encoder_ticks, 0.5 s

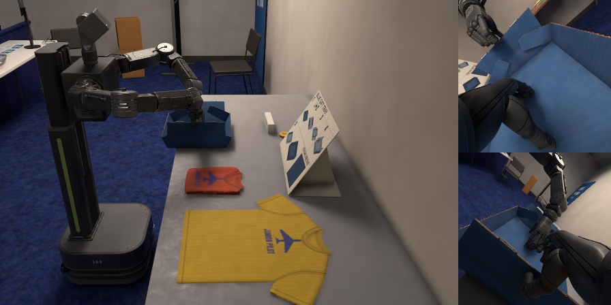R joints 105 49 -111 96 139 -53 -63, 497 -122 106, 0 14 -99, -1 99 14, 27, tips 14 12 90, 13 67 91, 5 37 62, -8 34 56, -18 33 50. L joints 99 38 -116 101 115 -33 -33, 493 55 13, 1 -2 -100, -18 98 -3, 81, tips 13 9 103, 18 -89 104, 3 -90 105, -10 -90 102, -23 -88 86. Torso joints 605. Base. Camera 628 -1746 808, 2 89 -46, 100 -2 1
3245,2607,789,3145,3625,1451,1332,27,14,12,90,13,67,91,5,37,62,-8,34,56,-18,33,50,3172,2481,727,3193,3351,1669,1668,81,13,9,103,18,-89,104,3,-90,105,-10,-90,102,-23,-88,86,605,0,0,2048

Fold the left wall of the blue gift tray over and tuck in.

3225,2681,777,3109,3663,1395,1221,28,14,12,91,13,67,91,5,37,63,-8,34,55,-18,32,50,3167,2468,719,3180,3349,1662,1672,80,13,6,103,18,-89,104,2,-88,107,-10,-90,102,-23,-88,86,603,0,0,2048
